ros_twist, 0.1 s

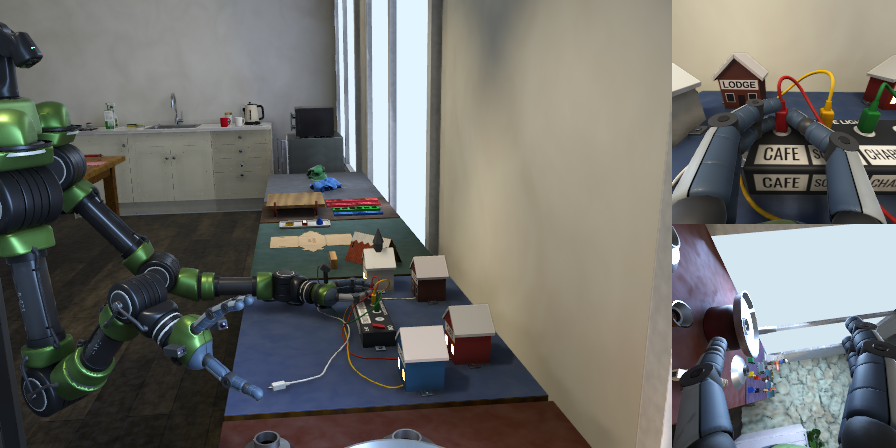R 456 -595 221, 70 -70 12, -8 8 99, 126, tips 0 -75 146, 12 74 147, -12 74 147. L 851 15 62, 98 -19 2, -18 -98 -8, 6, tips 0 10 144, 12 -11 146, -12 -14 147. Camera 370 -1472 622, 25 94 -23, 96 -26 -2

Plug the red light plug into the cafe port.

right_twist: {linear: {x: 0.000, y: 0.000, z: 0.000}, angular: {x: 0.00, y: 0.00, z: 0.00}}
right_gripper: {position: 0.126}
right_thumb: {thumb_x: 0.000, thumb_y: 0.000, thumb_z: 0.000}
right_index: {index_x: 0.000, index_y: 0.000, index_z: 0.000}
right_middle: {middle_x: 0.000, middle_y: 0.000, middle_z: 0.000}
left_twist: {linear: {x: 0.000, y: 0.001, z: 0.000}, angular: {x: 0.00, y: 0.00, z: 0.00}}
left_gripper: {position: 0.000}
left_thumb: {thumb_x: 0.000, thumb_y: 0.002, thumb_z: 0.009}
left_index: {index_x: 0.000, index_y: 0.000, index_z: 0.000}
left_middle: {middle_x: 0.000, middle_y: 0.000, middle_z: 0.000}
